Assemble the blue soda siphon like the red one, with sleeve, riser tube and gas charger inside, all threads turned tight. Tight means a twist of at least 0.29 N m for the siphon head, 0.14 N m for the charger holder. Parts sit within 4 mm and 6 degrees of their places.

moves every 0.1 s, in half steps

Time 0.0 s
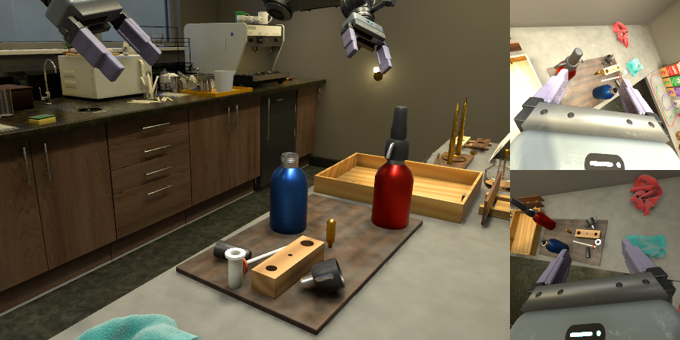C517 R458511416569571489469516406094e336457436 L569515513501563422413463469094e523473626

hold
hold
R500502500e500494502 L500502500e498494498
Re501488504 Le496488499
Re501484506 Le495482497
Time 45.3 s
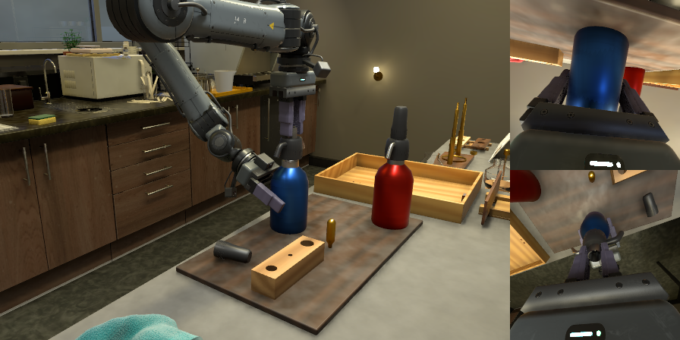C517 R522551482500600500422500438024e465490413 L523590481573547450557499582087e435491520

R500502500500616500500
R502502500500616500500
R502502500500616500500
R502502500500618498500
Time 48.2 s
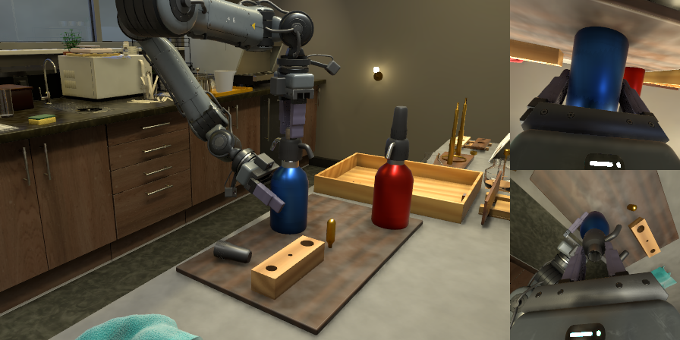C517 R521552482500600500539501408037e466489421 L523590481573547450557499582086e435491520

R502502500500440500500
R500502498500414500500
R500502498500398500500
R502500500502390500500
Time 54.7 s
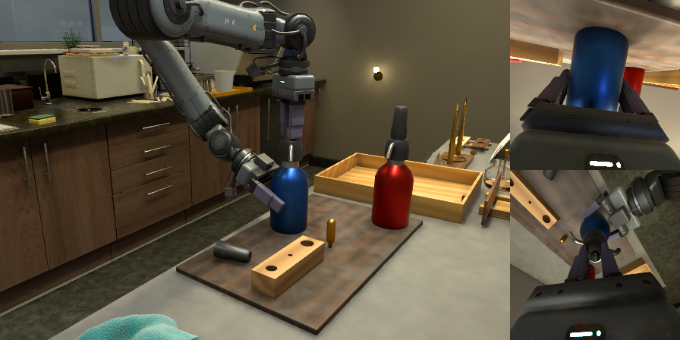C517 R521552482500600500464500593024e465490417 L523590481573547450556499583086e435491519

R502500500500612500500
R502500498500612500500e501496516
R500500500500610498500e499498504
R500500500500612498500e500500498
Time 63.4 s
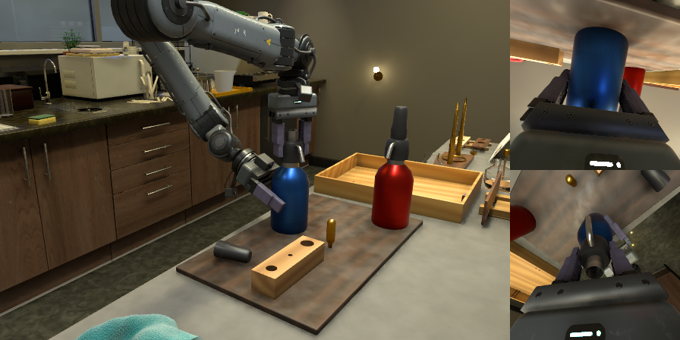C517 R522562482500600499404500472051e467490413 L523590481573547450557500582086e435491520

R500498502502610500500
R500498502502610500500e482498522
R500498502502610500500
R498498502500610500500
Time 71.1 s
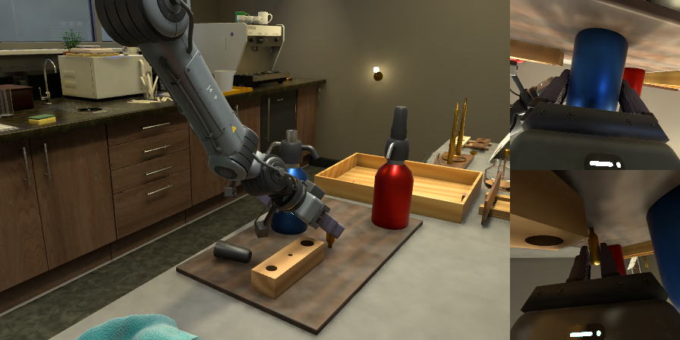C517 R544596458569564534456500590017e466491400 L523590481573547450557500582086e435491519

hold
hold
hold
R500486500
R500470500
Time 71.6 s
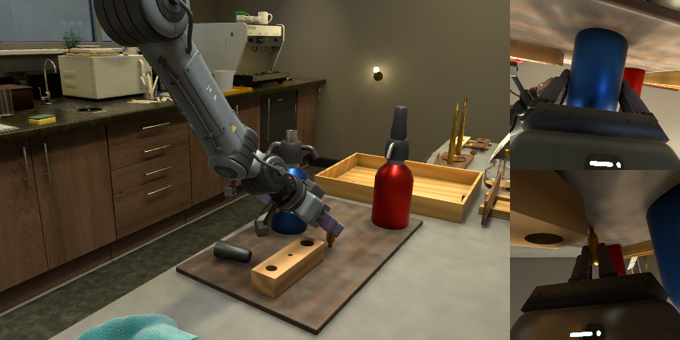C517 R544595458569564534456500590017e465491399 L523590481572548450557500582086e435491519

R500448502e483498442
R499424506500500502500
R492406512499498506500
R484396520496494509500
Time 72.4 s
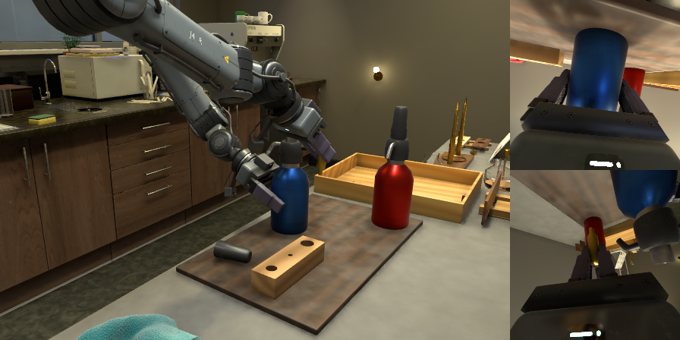C517 R537555465559571539444501583017e459487372 L523590481573547450557500582086e435491519

R467392546498462490500
R461404554502460489500
R457430558507466492500
R456456559510474498500
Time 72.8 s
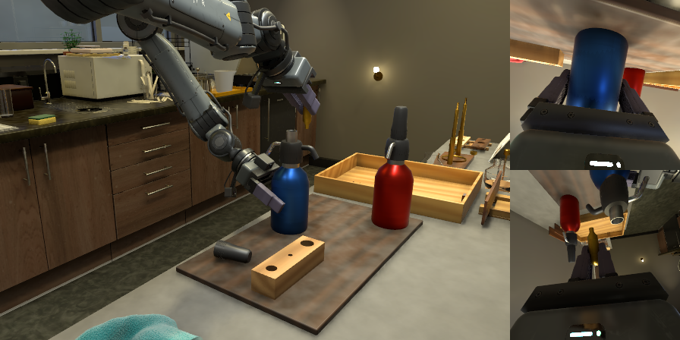C517 R529535476550567555423505564017e462484366 L523590481573547450557500582086e435491519

R462482549511482504500
R475500534509488504500
R487516517
R495522505
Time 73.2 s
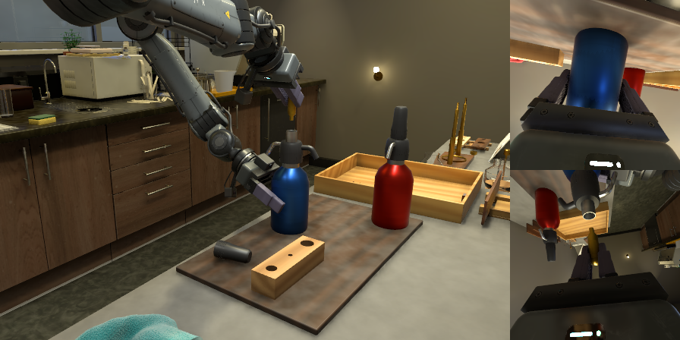C517 R523534484543564563418500557017e462485368 L523590481573548450557500582086e435491519

R500516500
hold
hold
R500500498
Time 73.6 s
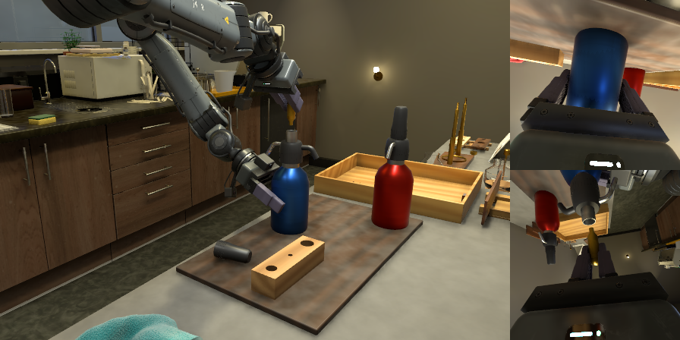C517 R523536484543564563418500557017e462485368 L523590481573548450557500582086e435491519

hold
R500500500
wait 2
R504506499
R506514501
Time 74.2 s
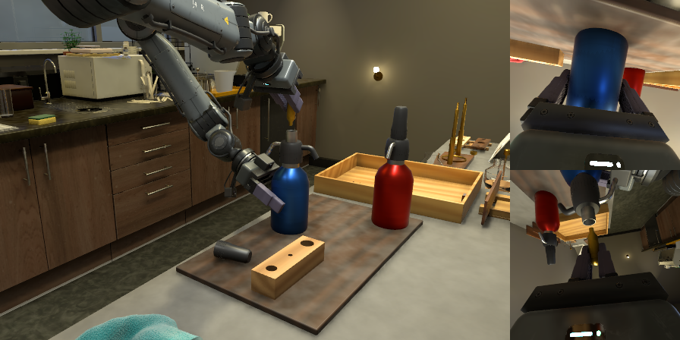C517 R523537484543564563418500557017e462485368 L523590481573548450557500582086e435491519

R504520501
R502524500
R500524500
R500524500500500500514
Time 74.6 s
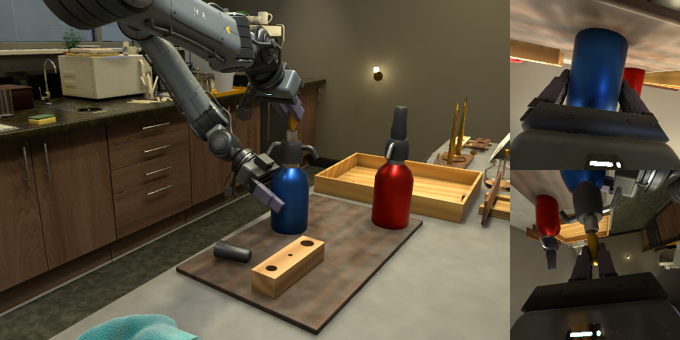C517 R523542484544564563418500557017e462485370 L523590481573548450557500582086e435491519

R500520500
R500514500
R500506500
hold
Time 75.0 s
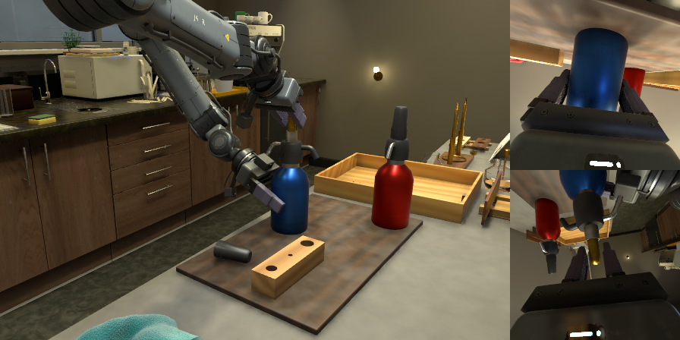C517 R523545484543564563418500557031e462486370 L523590481573548450557500582086e435491519

hold
hold
hold
R497492495
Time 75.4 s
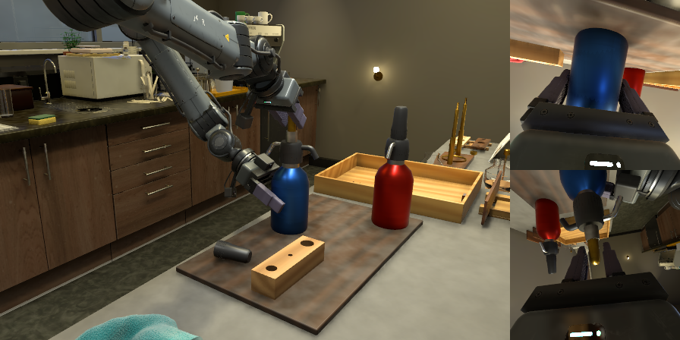C517 R523545484543564563418500557031e462486370 L523590481573547450557500582086e435491519

R491480486
R484466475500500502500
R479460468e493482459
R479476470499504506500e493484467
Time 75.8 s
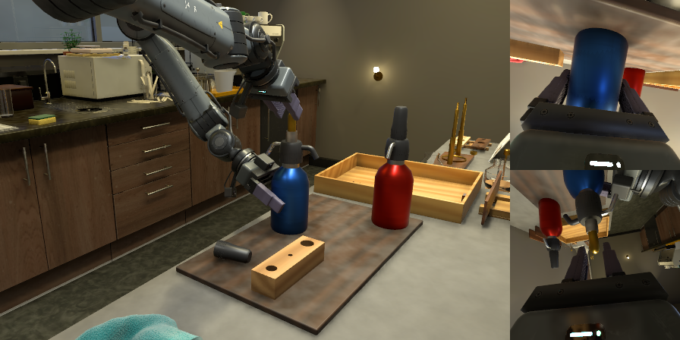C517 R520538479543565563418499557031e460483364 L523590481573547450557500582086e435491519

R480502476497508515517
R478530476497514523500
R477550468496520529500
R469568460496530540500
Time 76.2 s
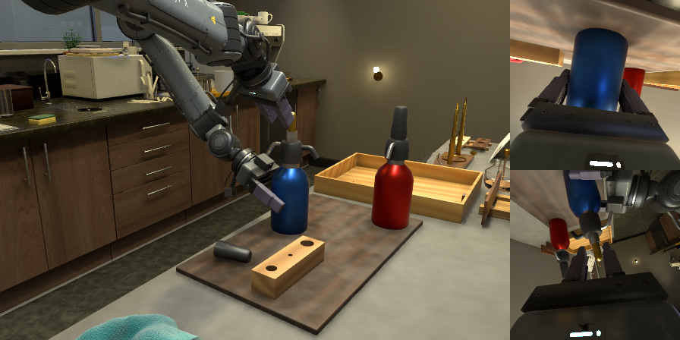C517 R515544473538573557425488565031e457482362 L523590481573547450557500582086e435491519

R465580450496540548500
R459590441495550552500
R457594436493558553500
R455594434493562551500
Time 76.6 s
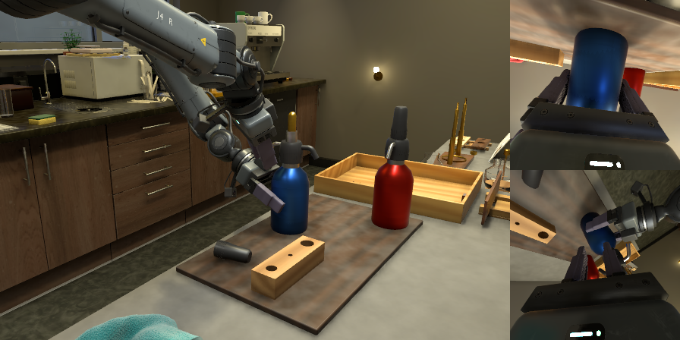C517 R506563461526587543462468587038e448483365 L523590481573547450557500582086e435491519

R456592432490564547500
R460582437486562540500
R464570446485556534500e473508535
R472556455487544525500
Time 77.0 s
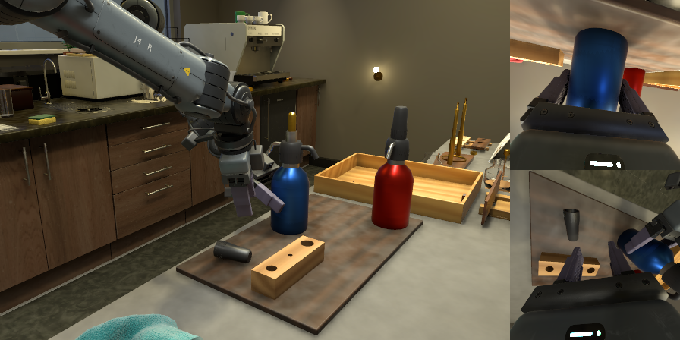C517 R497581447513596526515473595048e439485372 L523590481573547450557500582086e435491519

R480542463490534519500
R485528477492524512500
R491518486495514507500
hold
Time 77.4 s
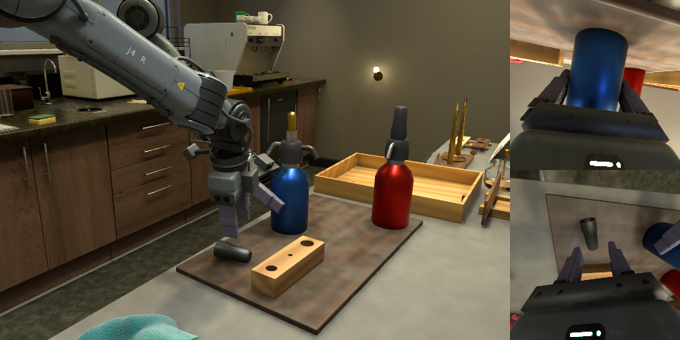C517 R493588441507598518536481591048e437486376 L523590481573547450557500582086e435491519

R500502498498502500500
hold
R502498502
hold
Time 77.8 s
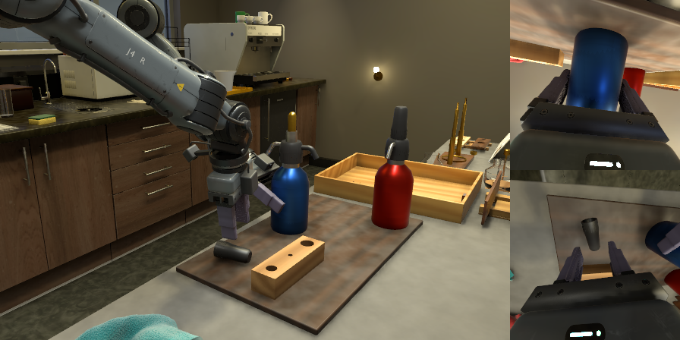C517 R493588441507598517537482591048e436486376 L523590481573547450557500582086e435491519

hold
hold
R502510502
R504522501
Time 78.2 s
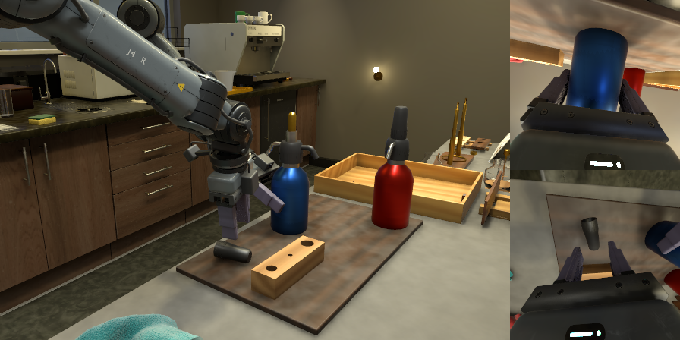C517 R493589441507598517537482591048e437486377 L523590481573548450557500582086e435491519

R505534505502502500500
R505542505
R503544505
R505540503
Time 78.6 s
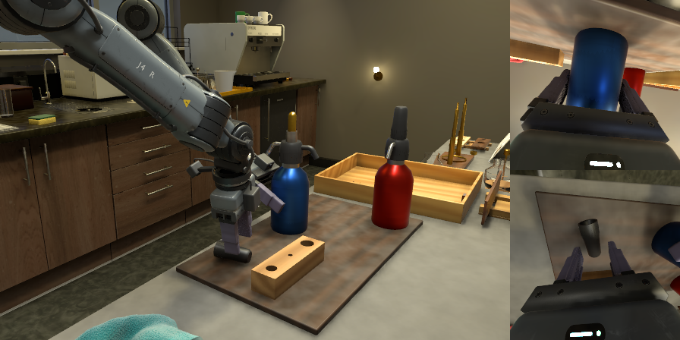C517 R494598442507598518538481591048e440488381 L523590481573548450557500582086e435491519

R502530502
R502520502500500498460
R498512500500500500460
R500506502500500500460
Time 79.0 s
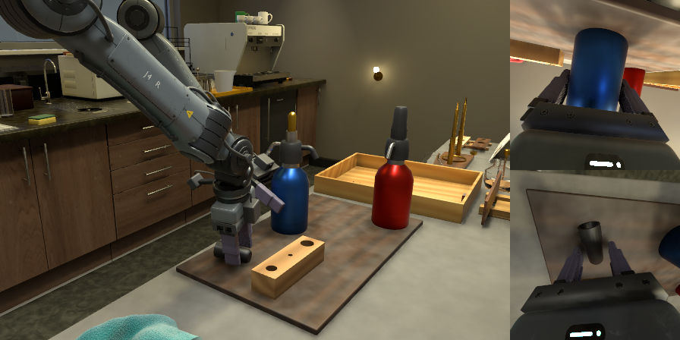C517 R494603442507598518537481591048e443489384 L523590481573547450557500582086e435491519

hold
R500500502500500500460
hold
hold
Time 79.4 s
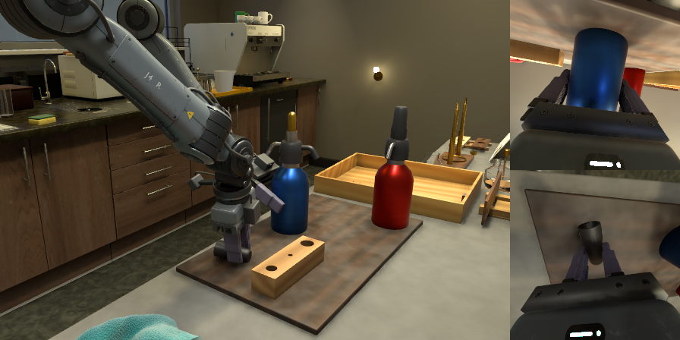C517 R494603442507598518537481591029e443489384 L523590481573547450557500582086e435491519

hold
hold
hold
R502486500
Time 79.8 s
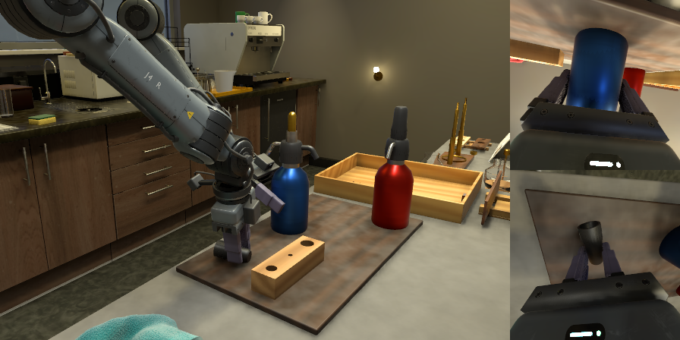C517 R494603442507598518537481591029e443489384 L523590481573547450557500582086e435491519

R502470500
R503452503503496497500
R506438509507492494500e481488461
R514434515513482485500
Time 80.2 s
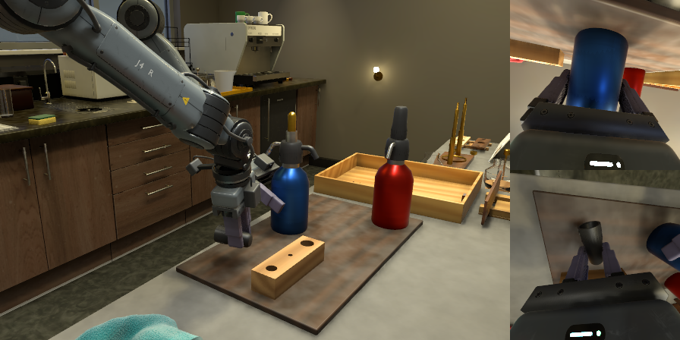C517 R495593443509597520534478591029e439487379 L523590481573547450557500582086e435491519

R520432528521472475500
R525420542529462465500
R529402549533454456500
R532388552536450447500
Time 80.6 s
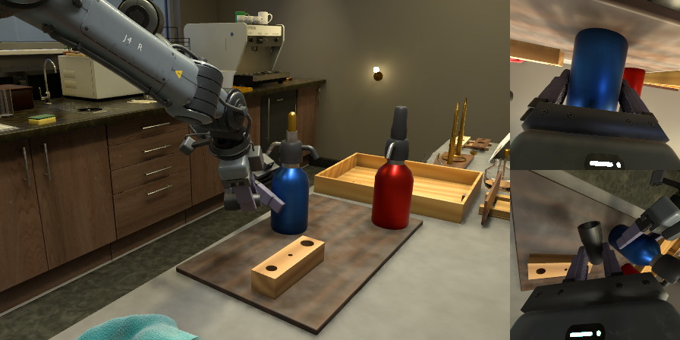C517 R500575451524587543500455589029e438483366 L523590481573547450557500582086e435491519

R532382554539450442500
R532378554539452436500
R534376554538458430500
R534374554537468426500
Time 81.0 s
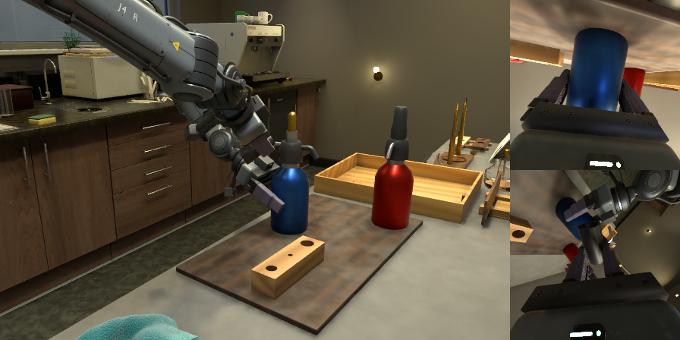C517 R507549463536555575447446566029e441477355 L523590481573547450557500582086e435491519

R536376554537476424500
R538392553532486423500
R542412552525498425500
R544438550514508433500
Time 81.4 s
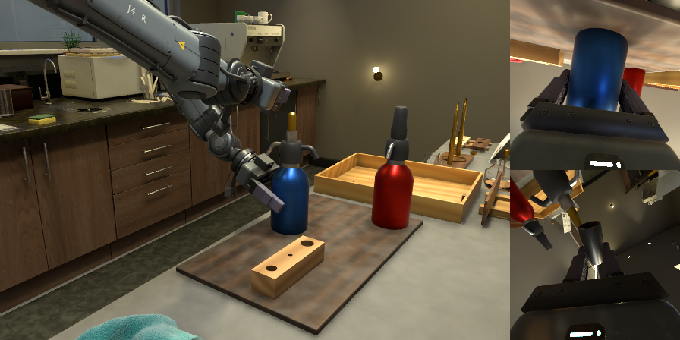C517 R515525474546512588417473548029e443479358 L523590481573547450557500582086e435491519

R540462544507514445500
R532484534504514460500
R522502524500512473500
R511514512
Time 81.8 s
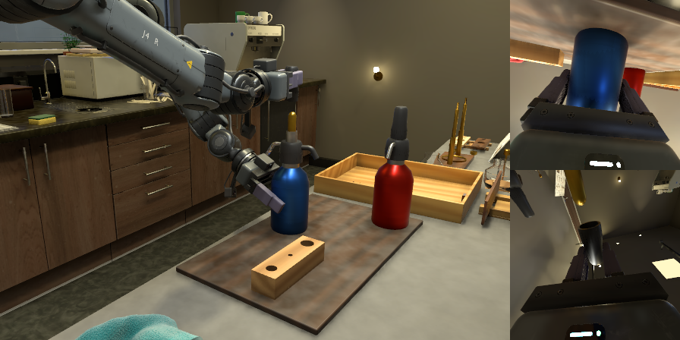C517 R522520482555493583417499555029e445485369 L523590481573547450557500582086e435491519

R503520505499502496500
R502516500
hold
hold
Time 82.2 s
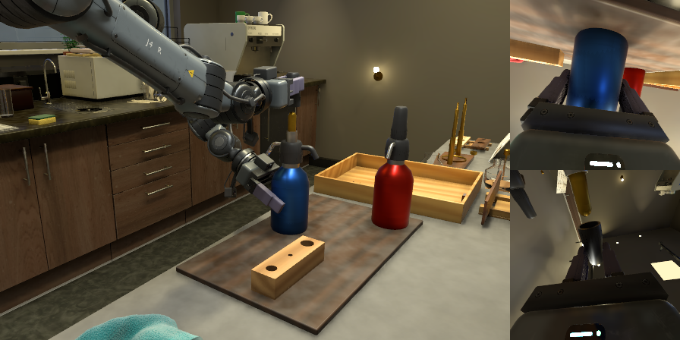C517 R522523483556493583417500556029e445486371 L523590481573547450557500582086e435491519

hold
hold
R500508502498500502500
R502518502
R502528502
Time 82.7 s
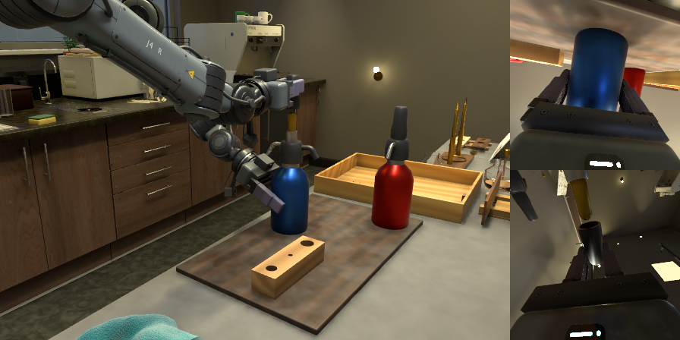C517 R522525483556494583417500556029e445486372 L523590481573547450557500582086e435491519

R500534502
R500538502
R500538500
R500534500
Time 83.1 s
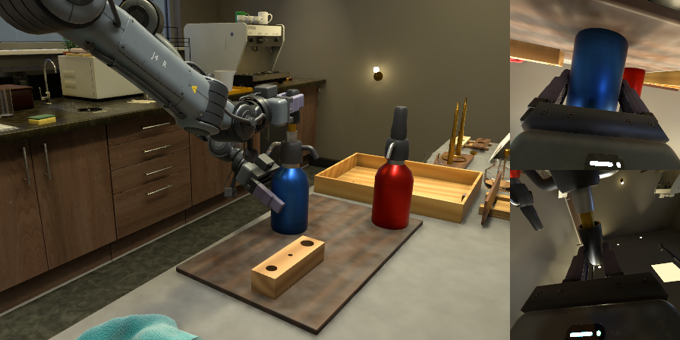C517 R522533483556493583417500556029e447488376 L523590481573547450557500582086e435491519

R498528502498500502500
R500526502
R500526500500500500521
R500520500
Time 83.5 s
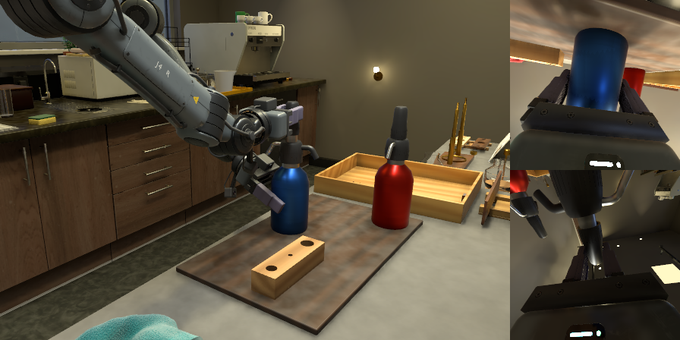C517 R522539483556494583417500556029e448489379 L523590481573547450557500582086e435491519

R500514502
hold
R500504500
hold
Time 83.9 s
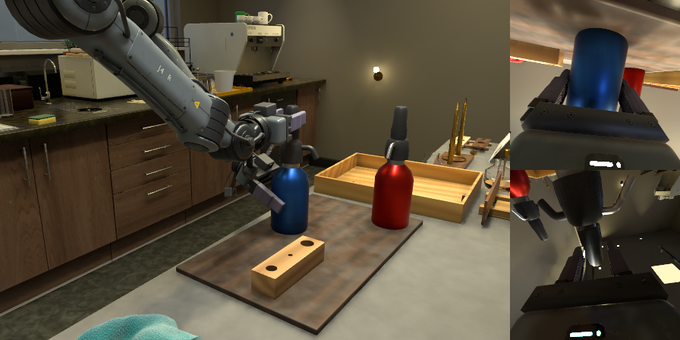C517 R522541483556494583417500556050e449489380 L523590481573547450556500583086e435491519

hold
hold
hold
R502504502489500506500
